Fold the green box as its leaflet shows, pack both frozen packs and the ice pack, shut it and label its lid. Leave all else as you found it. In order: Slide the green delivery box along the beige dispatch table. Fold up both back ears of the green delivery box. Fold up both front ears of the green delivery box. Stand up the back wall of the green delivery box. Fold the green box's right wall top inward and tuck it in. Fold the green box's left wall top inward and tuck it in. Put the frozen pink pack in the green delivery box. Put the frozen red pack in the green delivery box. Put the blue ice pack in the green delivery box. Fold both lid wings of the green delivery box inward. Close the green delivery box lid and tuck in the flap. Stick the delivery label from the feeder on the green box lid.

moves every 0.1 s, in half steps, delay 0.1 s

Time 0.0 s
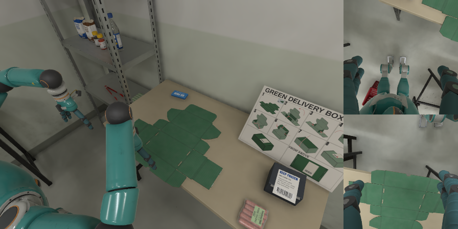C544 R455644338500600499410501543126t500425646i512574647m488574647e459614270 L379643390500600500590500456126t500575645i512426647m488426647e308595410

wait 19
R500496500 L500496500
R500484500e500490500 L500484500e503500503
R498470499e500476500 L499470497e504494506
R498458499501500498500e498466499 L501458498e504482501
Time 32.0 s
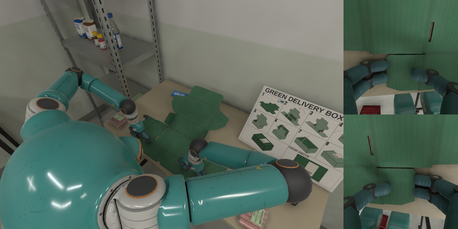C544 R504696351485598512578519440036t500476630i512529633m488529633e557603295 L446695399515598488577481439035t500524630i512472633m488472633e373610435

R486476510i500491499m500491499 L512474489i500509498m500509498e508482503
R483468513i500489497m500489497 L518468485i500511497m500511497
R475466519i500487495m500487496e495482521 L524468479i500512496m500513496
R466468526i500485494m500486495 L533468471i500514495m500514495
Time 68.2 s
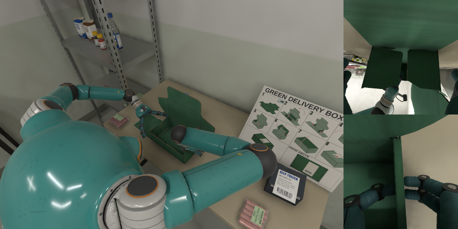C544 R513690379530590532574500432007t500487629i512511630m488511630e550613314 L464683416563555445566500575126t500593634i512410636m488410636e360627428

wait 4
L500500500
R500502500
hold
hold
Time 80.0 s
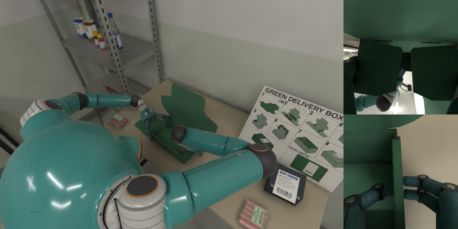C544 R513690379530590532574500433005t500488629i512510630m488510629e550613314 L471684410565534432573500569126t500595632i512423645m488418642e368639424

Li500506502
hold
hold
Ri500498499m500491494
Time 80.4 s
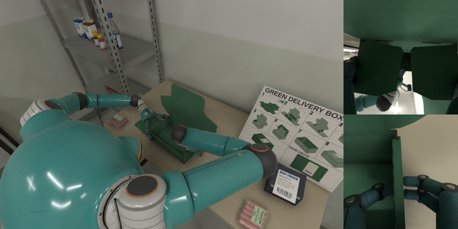C544 R513690379530590532574500433005t500488629i512510630m488510629e550613314 L471684410565534432573500569126t500595632i512424645m488419642e368639424

hold
Lt500494504m500503502
Li500506503m500504502
Lt500493504i500507503
Lt500493504i500509503m500505502
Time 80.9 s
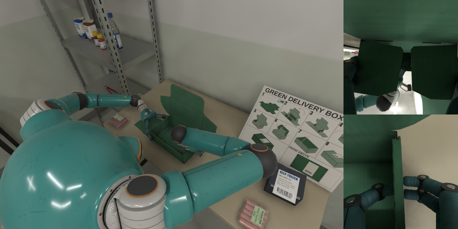C544 R513690379530590532574500433005t500488629i512510630m488510629e550613314 L471684410565534432573500569126t500593633i512424646m488420642e368639424

Lt500493504i500510503m500506502
Lt500494504i500510504m500506503
Lt500493505i500510504m500505503
Lt500489507i500514504m500508504
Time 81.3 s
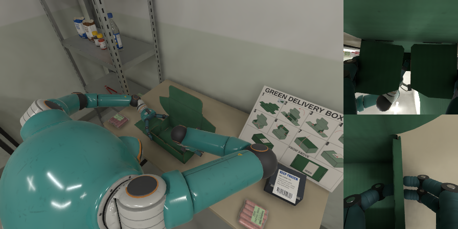C544 R513690379530590532574500433005t500488629i512511630m488510629e550613314 L471684410565534432573500569126t500590635i512427647m488423644e368639424

Lt500488507i500515503m500509504
Lt500488507i500515503m500509504
Lt500488506i500514502
Lt500486507i500515502m500506502
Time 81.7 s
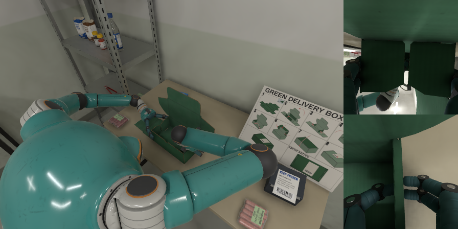C544 R513690379530590532574500433005t500488629i512511630m488510629e550613314 L471684410565534432572500569126t500587637i512433648m488430647e367639424

Lt500485507i500516502m500507502
Rt500505498i500496498m500490492 Lt500489506i500512503m500505502
R497500501498502499500t500509495i500493496m500487490 L501502496t500497502i500504501m500501501
R499500502495504496500t500510494i500491495m500486489 Lt500501499i500499500m500499500
R499502502492506493500t500511495m500485490 L499502497t500502499i500498501m500499500
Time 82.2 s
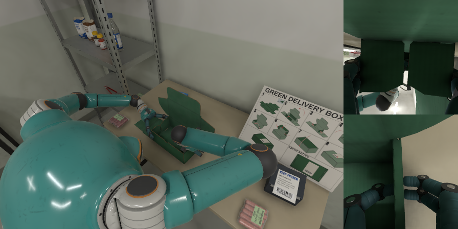C544 R513690379531590531573499432004t500489628i512510630m488510629e550614315 L471684410565534432572500569126t500588637i512431647m488428647e367639424

R499504502492506491500m500485489 L497502501t500502498i500497501m500498499
R499506502492506491500 L494500504503500503500t500502498i500496500m500496499
R499508502494506494500 L493496508506500506500t500508493i500483490m500482489
R500510500494504494500 L486492516511500510500t500509493i500483489m500480486
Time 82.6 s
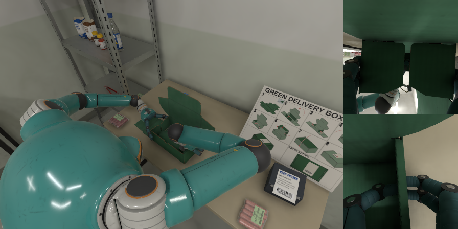C544 R513690379536589526571492430005t500489628i512510630m488510629e547614319 L471684410565535432572500569126t500591634i512428647m488425646e367638424

R501512498 L480490523514500515500t500506495m500487490
R503512499496502499500 L474492527519500519500t500499501i500493495m500496497
L476496528521500520500t500495505
L485498518513500513500t500493506
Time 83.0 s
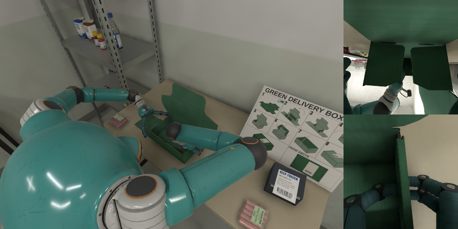C544 R513690379539589524570489429005t500489628i512511630m488510629e546614321 L466683415560549437572500569126t500598629i512411637m488409635e364630427

hold
R501512498 L499500502
hold
hold
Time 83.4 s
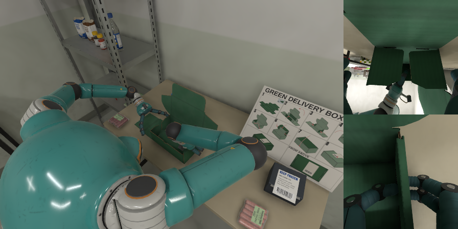C544 R513690379539589524570489429005t500489628i512511630m488510629e546614321 L464683417557556440572500569126t500592634i512410636m488409636e364627429

Lt500497503i500502502m500503502
Lt500492506i500507505m500508505
Lt500487509i500512509m500513509
Lt500487509i500514509m500514509
hold
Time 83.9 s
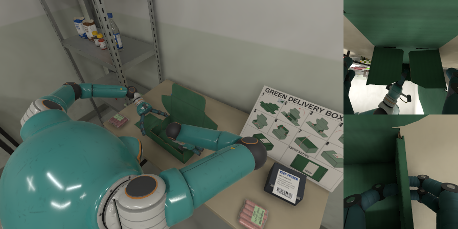C544 R513690379539589524570489429005t500489628i512511630m488510629e546614321 L464683417557555440572500569126t500585640i512416641m488416640e364627429

Lt500495502i500506503
hold
Rt500510496i500490495m500484488 Lt500499500
L499500502502502501500t500496500i500505500m500504500
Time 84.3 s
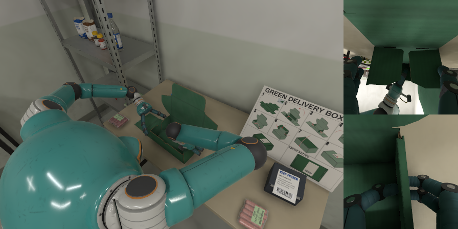C544 R513690379539589524570489429005t500489628i512511630m488510629e546614321 L464683417557555440572500569126t500575645i512425647m488426647e364627429

L493494508511512498500t500488500i500512500m500512500
L487488514518522496500i500511500m500512500
L483484520523528495500t500490499i500511499m500511499
L482486521523530495500t500493500i500511500m500511500
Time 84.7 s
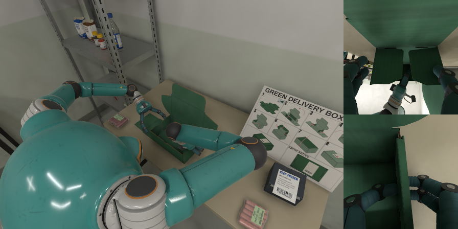C544 R513690379539589524570489429005t500489628i512511630m488510629e546614321 L463682419553559439578494563111t500565646i512436647m488437647e364625430

L482486521523528493500t500494500i500511500m500511500
L483486520523528493500t500494500i500512500m500512500
L483484518525528496500t500494500i500511498m500511498
L483486518525528496500t500493500i500512493m500512493
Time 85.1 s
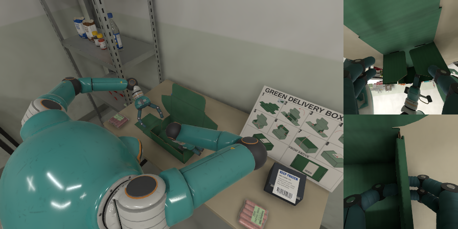C544 R513690379539589524570489429005t500489628i512511630m488510629e546614321 L458679423543567440588480542090t500557646i512450647m488450647e365621431

L483488520523528495500t500492500i500513487m500513487
L483492520523528495500t500491498i500511486m500511486
L483494518523528495500t500491494i500503493m500503493
L482496517523528495500t500491491i500502496m500502496
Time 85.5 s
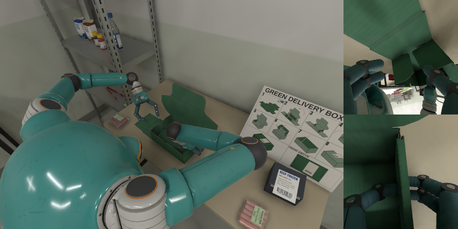C544 R513691379539589524570489429005t500489628i512511630m488510629e546614321 L454676427534577445594471518063t500547645i512467635m488467635e366616432

L481500519523528495500t500489487
Rt500509497 L483502520523528495500t500490493m500501499
L482506517523530495500t500492501i500505498m500505498
L482508517523528495500t500502502i500501500m500500499
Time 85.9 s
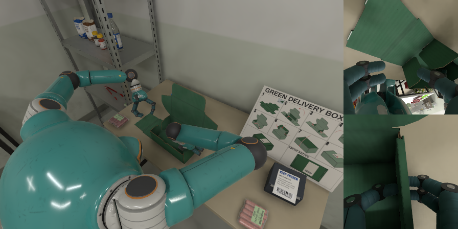C544 R513691379539589524570489429005t500489628i512511630m488510629e546614321 L450676431527584453594466493047t500533633i512469631m488469631e365614433

L482510517523528493500t500500496
L483512520523528493500t500497496i500503499m500503499
L482514517523528495500t500501498i500499500m500499501
L482514517523528495500t500501498
